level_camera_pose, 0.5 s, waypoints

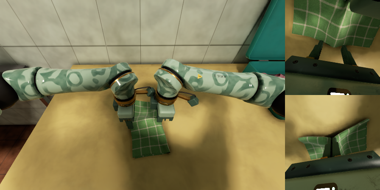R 66 424 260, -5 100 0, 2 0 -100, 2. L -46 437 265, 6 100 0, 0 0 -100, 55. Base. Head 0 48. Camera 1255, 0 74 67, 100 0 0
R517606315495600500502500400002 L488609316506600500500500400055 B500500500 E500500

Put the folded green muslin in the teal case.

R517606315495600500502500400004 L491612315506600500500500400048
